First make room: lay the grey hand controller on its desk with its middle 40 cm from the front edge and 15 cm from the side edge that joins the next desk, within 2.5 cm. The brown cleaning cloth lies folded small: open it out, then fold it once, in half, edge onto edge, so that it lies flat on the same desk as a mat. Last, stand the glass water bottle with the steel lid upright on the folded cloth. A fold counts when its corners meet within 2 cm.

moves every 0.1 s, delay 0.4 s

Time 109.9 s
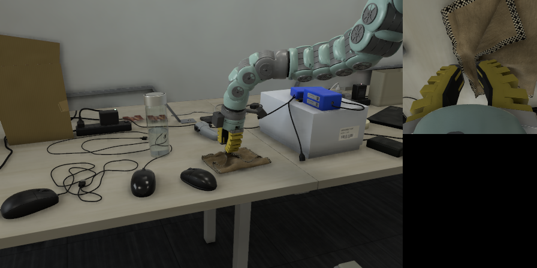C520 R520595500490597521538523411020e565535483

R506494485493519499500
R506493485493519499500
R506494486493519499500
R505495487494518500500
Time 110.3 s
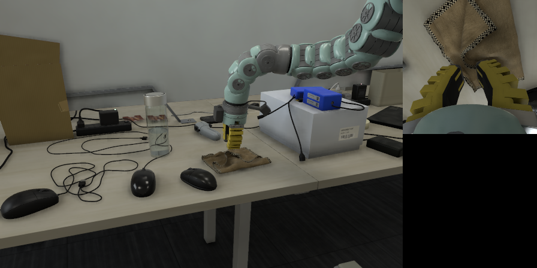C520 R522592495496599514515515402020e565534484

R505495488494515499500
R503497492496510499500e501498502
hold
hold
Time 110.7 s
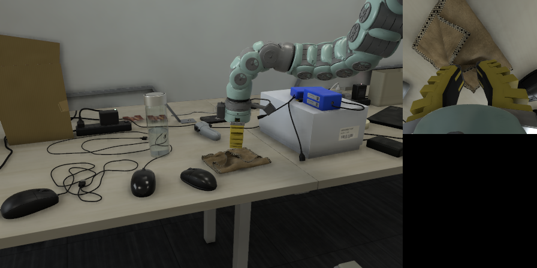C520 R525590489499600506489505401020e566534484

hold
hold
hold
hold
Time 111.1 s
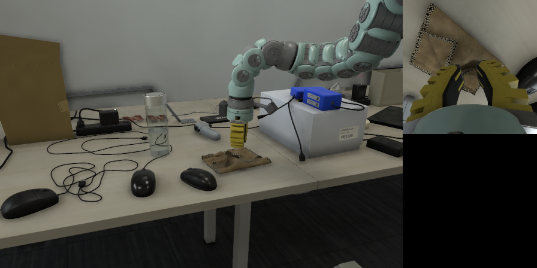C520 R526588486500600500474500403020e567534484

hold
hold
hold
hold
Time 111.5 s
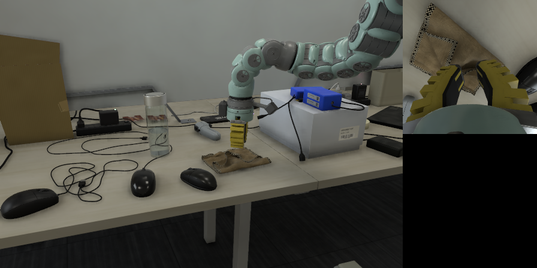C520 R526588486500600500474500403020e567534484

hold
hold
hold
hold
hold
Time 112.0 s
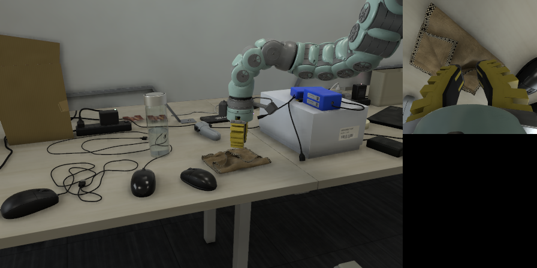C520 R526588486500600500474500403020e567534484

hold
hold
hold
hold
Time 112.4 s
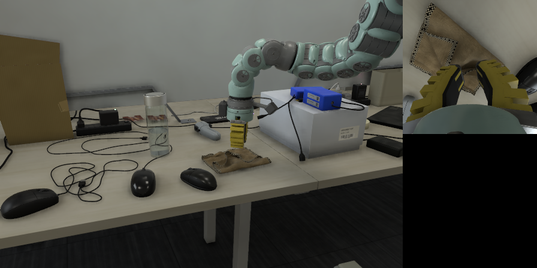C520 R526588486500600500474500403020e567534484

hold
hold
hold
hold
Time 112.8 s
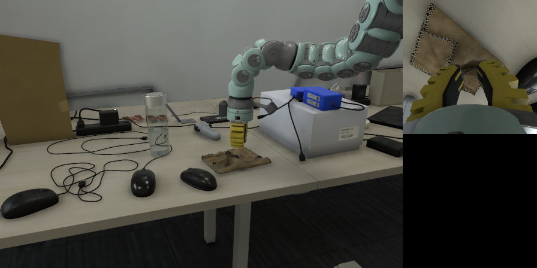C520 R526588486500600500474500403020e567534484

hold
hold
hold
R499507500501500500480
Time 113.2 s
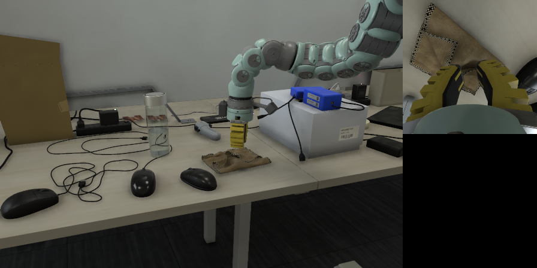C520 R526588486500600500474500403020e567534484

R499515500
R498522499502501500500
R499524499503501499500
R499524499
R500521499
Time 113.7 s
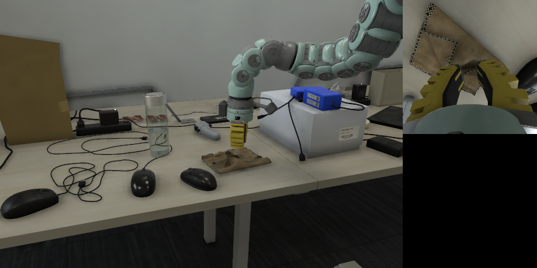C520 R526589486500600501474501403020e566534484

R500518500
R499514500
R499508500
hold
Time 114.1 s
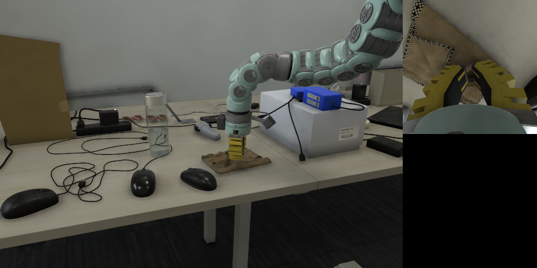C520 R526599486501600503473503404005e565538481

hold
hold
R501500502500500500540
R502500504500500500540
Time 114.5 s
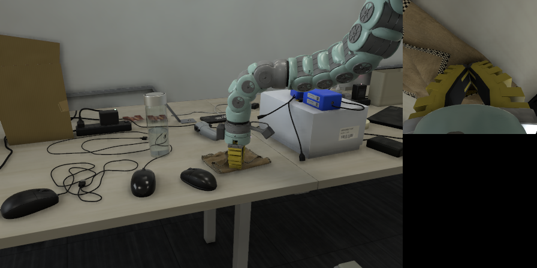C520 R525604486501600503473503404000e563540479

R503499505500500500540
R503499505500500500540
R502500505500500500540
R502500506500500500540
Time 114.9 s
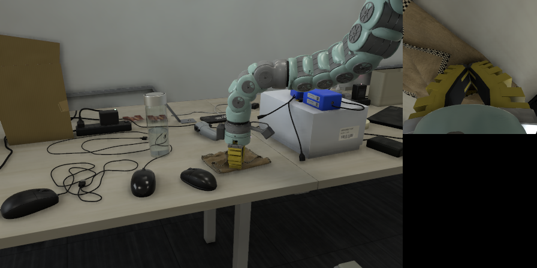C520 R525604486501600503474503404000e564540479

R502500505500500500540
R502500505500500500540
R502501504500500500540
R502501505500500500535
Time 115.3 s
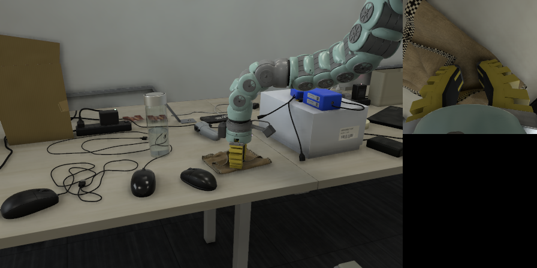C520 R526604488501600503474504404026e565540480

R502501505
R502501506
R502502505
R502503505
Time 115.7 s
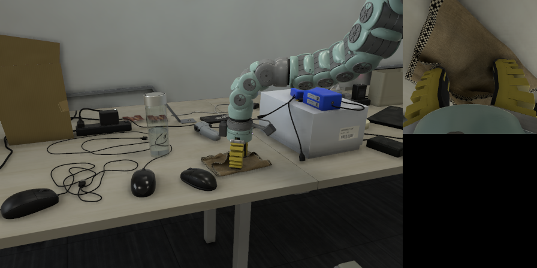C520 R527604490501600503474503404061e565540481

R502504506
R502505507
R502505505
R502503504
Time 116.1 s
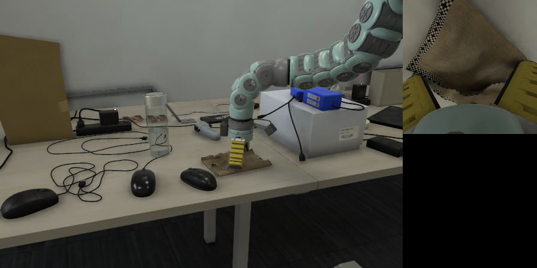C520 R528605492501600503474503404087e566540482

R502499507
R503493511
R503483509
R502474504
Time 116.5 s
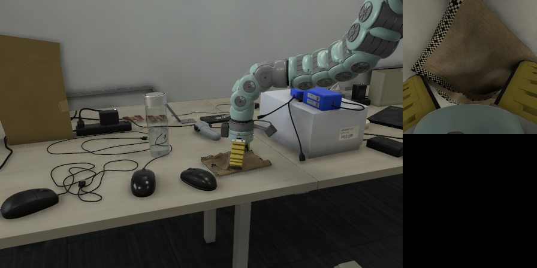C520 R529606495501600503474503404087e565540482

R501476499500496500500
R499482495500491500500
R499489490499486500500
R499491489499483500500
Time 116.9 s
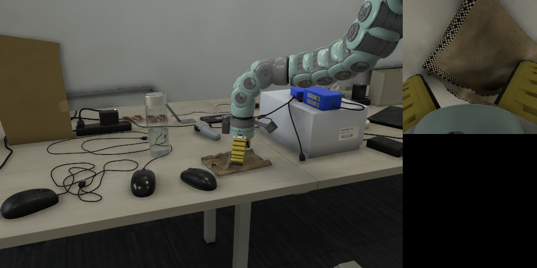C520 R530603498501600503474503404087e566539485

R500493488499482500500e502494501
R499493487499482500500
R500493487499482499500
R500493487498482499500
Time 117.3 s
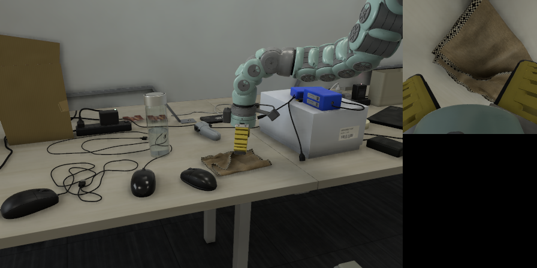C520 R530595495500600503487503401087e569536486

R499493487499482500500
R498493487499482500500
R498494487499484500500
R499495490499486500500
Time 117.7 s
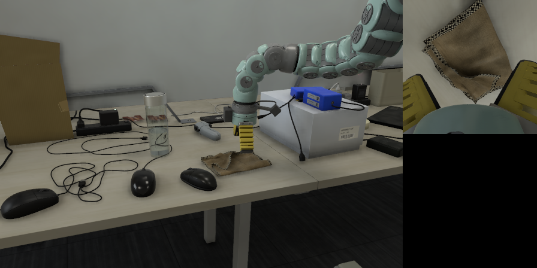C520 R530593491500600502510502400087e570534487

R500497494499491500500
hold
hold
R500499500
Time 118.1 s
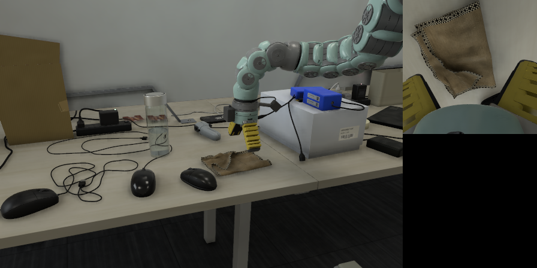C520 R529590486500600501534501406087e570533486

hold
hold
hold
hold
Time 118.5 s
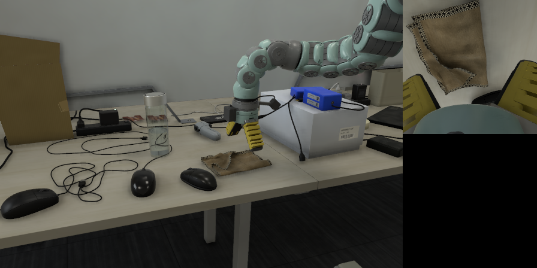C520 R529589484500600500541500409087e570533486

hold
hold
hold
hold
hold
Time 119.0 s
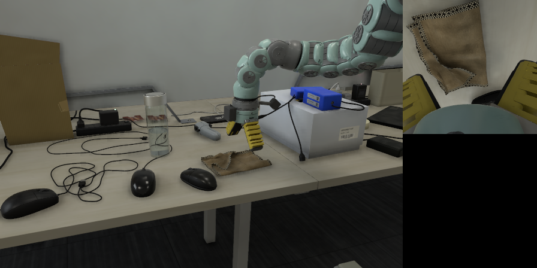C520 R529589484500600500541500409087e570533486

hold
hold
hold
hold
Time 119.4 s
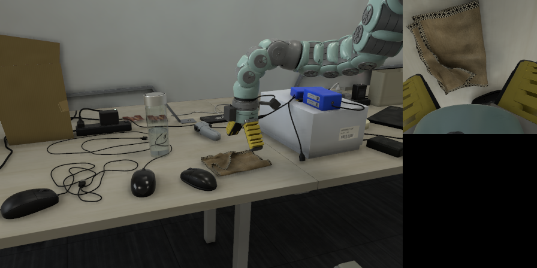C520 R529589484500600500541500409087e570533486

hold
hold
hold
hold
hold
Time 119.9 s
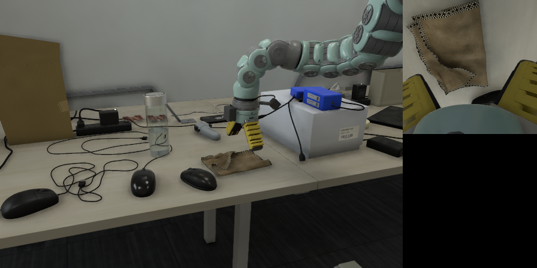C520 R529589484500600500541500409087e570533486

hold
hold
hold
hold
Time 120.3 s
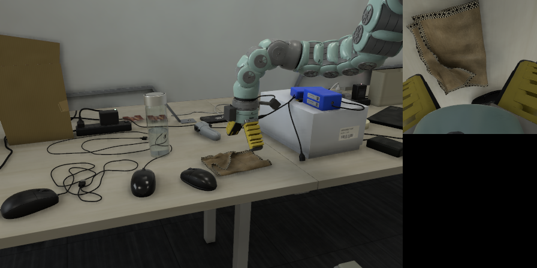C520 R529589484500600500541500409087e570533486

hold
R499503499501494500460
R497506497501487500460
R496507496501483501460
R496507497501482501500
R496508497501482501500
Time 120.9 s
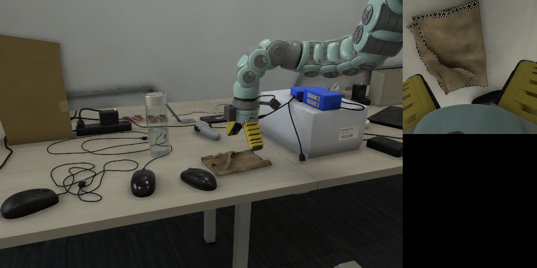C520 R529589484500600500543500410087e570533485

R496508496500481501500
R496508496500481501500
R497508496501481501500
R497508497501482501500
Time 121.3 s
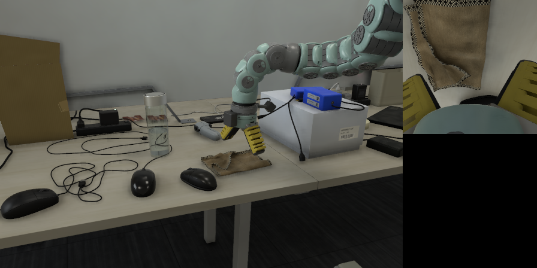C520 R528592483499600501561501421087e569533484

R497508497501482501460
R497509498501487501460
R498511498501492500460
R499513498500496500460
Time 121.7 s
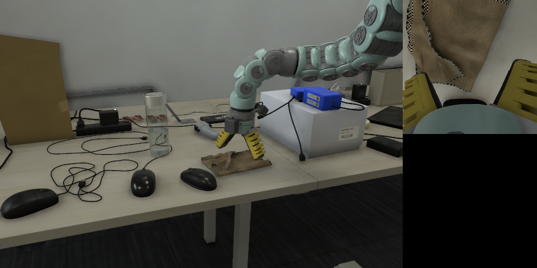C520 R526595481498600501580502440079e568535483

R499514498500499500460
R499513500500500500460
R500511500500500500466
R500507500
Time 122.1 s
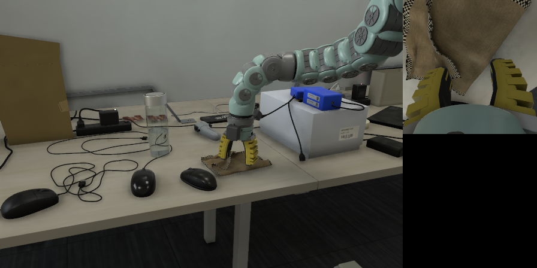C520 R525600480497600502589503455043e566537480

hold
hold
hold
hold
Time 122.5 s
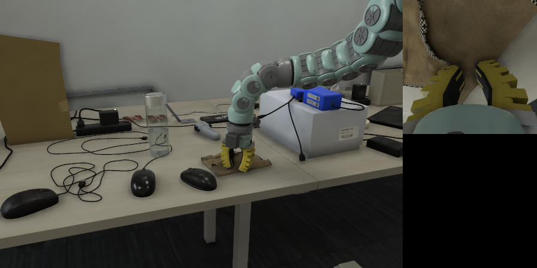C520 R525604480497600501589503455013e565539479

R499500499500501500540
R498500498500501500540
R497500498500500500540
R497499498500500500540
